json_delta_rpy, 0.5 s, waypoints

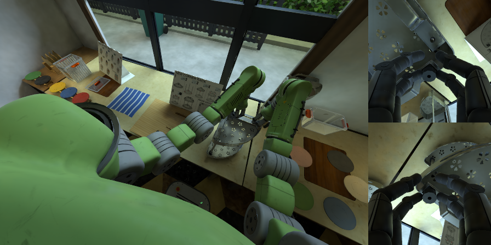R 600 -190 318, 0 0 -100, -66 75 0, 20, tips 18 -19 146, 18 17 146, -18 19 146, -18 -20 147. L 601 -31 319, 0 -1 -100, 68 73 -1, 15, tips 18 16 146, 18 -16 146, -18 -19 147, -18 18 147. Base. Camera 97 30 903, 47 24 -85, 45 -89 0

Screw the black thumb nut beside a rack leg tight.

{"right": {"position": {"x": 2.6, "y": -2.3, "z": 0.1}, "rotation": {"roll": 0.1, "pitch": 0.1, "yaw": 10.6}, "grip": 0.23, "thumb": {"thumb_x": 0.0, "thumb_y": -2.9, "thumb_z": 0.5}, "index": {"index_x": 0.0, "index_y": 5.5, "index_z": 1.0}, "middle": {"middle_x": 0.0, "middle_y": 3.4, "middle_z": 1.0}, "ring": {"ring_x": 0.0, "ring_y": -2.8, "ring_z": 0.0}}, "left": {"position": {"x": 2.8, "y": 2.2, "z": 0.4}, "rotation": {"roll": 0.2, "pitch": -0.1, "yaw": -10.4}, "grip": 0.09, "thumb": {"thumb_x": 0.0, "thumb_y": -2.7, "thumb_z": -0.5}, "index": {"index_x": 0.0, "index_y": 3.7, "index_z": -0.4}, "middle": {"middle_x": 0.0, "middle_y": 4.3, "middle_z": -1.3}, "ring": {"ring_x": 0.0, "ring_y": -4.3, "ring_z": -1.2}}, "base": {"forward": 0.0, "left": -0.1, "turn_left": 0.0}}
